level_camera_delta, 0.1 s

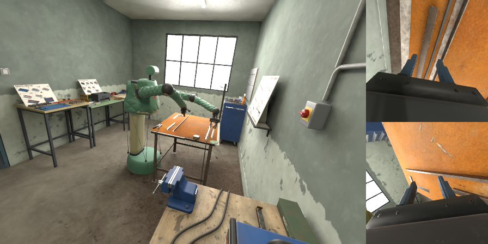R 82 561 2043, 20 71 68, -20 71 -68, 55. L 442 632 1798, -1 100 0, -96 -1 28, 51. Base. Camera 736, 3 32 95, 100 -9 0

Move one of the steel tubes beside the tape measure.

R500500500 L502519499501500499486 B500500500
